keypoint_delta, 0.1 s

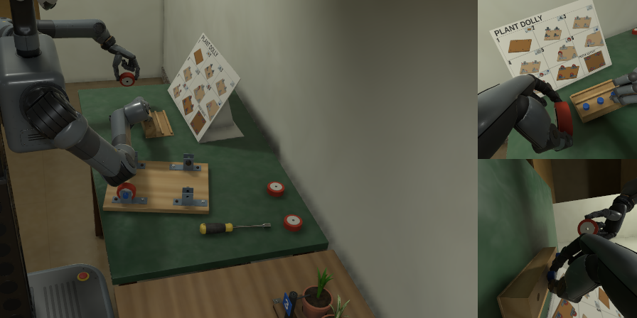R -246 1164 1870, 45 70 55, -61 -20 76, 2, tips 16 34 123, 25 60 125, 6 44 64, -13 41 57. L -347 1078 2017, 12 93 -34, -95 0 -32, 34, tips 16 -11 124, 26 -78 125, 6 -45 64, -14 -42 57. Base. Camera 2022, 5 58 81, 100 -9 0

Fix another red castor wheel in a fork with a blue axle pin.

R500500499497499503503501496t503514495i499485495m500500499r500500500 L500500500514499504486499495t508456487i496543483m500500500r500501500 B500500500
